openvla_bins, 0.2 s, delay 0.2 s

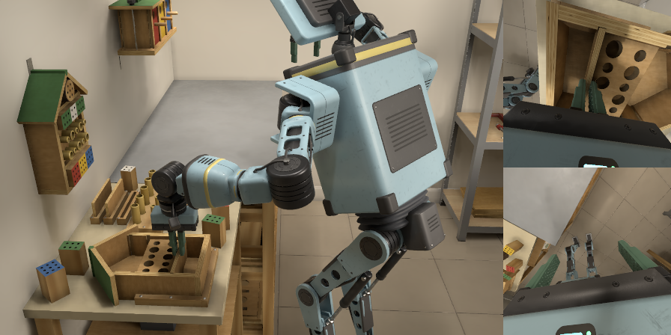R 195 -404 1890, 1 89 45, 73 -31 61, 110. L -190 215 1357, 3 90 44, -100 0 8, 8. Base. Camera 1665, -1 -89 -45

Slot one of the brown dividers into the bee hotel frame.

128 128 128 128 128 128 255 128 125 126 129 128 128 0 128 128 128
